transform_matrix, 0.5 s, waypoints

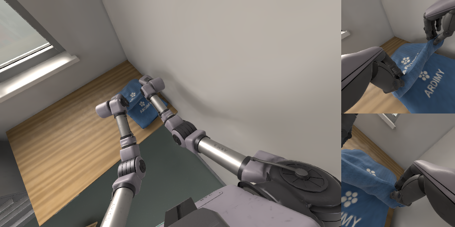R 720 -63 174, 23 3 -97, 91 34 23, 3, tips 19 31 125, 21 50 126, 5 49 127, -11 47 122, -28 49 109. L 655 94 170, 0 -27 -96, -100 7 -2, 4, tips 13 -30 124, 20 -48 125, 5 -49 127, -11 -50 123, -28 -49 109. Base. Camera 210 -24 877, 33 -16 -93, -43 -90 0
right matrix: -0.342 0.910 0.234 0.720 0.938 0.344 0.033 -0.063 -0.050 0.231 -0.972 0.174; gripper: 0.003; thumb: 0.019 0.031 0.125; index: 0.021 0.050 0.126; middle: 0.005 0.049 0.127; ring: -0.011 0.047 0.122; little: -0.028 0.049 0.109
left matrix: -0.073 -0.997 -0.005 0.655 -0.959 0.071 -0.274 0.094 0.273 -0.016 -0.962 0.170; gripper: 0.004; thumb: 0.013 -0.030 0.124; index: 0.020 -0.048 0.125; middle: 0.005 -0.049 0.127; ring: -0.011 -0.050 0.123; little: -0.028 -0.049 0.109
base: 0.000 0.000 0.000

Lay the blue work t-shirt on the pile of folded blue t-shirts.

right matrix: -0.344 0.918 0.195 0.704 0.937 0.348 0.014 -0.070 -0.055 0.188 -0.981 0.136; gripper: 0.000; thumb: 0.020 0.070 0.106; index: 0.019 0.027 0.114; middle: 0.005 0.037 0.119; ring: -0.011 0.046 0.122; little: -0.029 0.049 0.109
left matrix: -0.094 -0.995 -0.024 0.638 -0.948 0.097 -0.302 0.087 0.303 -0.005 -0.953 0.132; gripper: 0.000; thumb: 0.020 -0.070 0.105; index: 0.019 -0.027 0.114; middle: 0.005 -0.036 0.119; ring: -0.011 -0.047 0.122
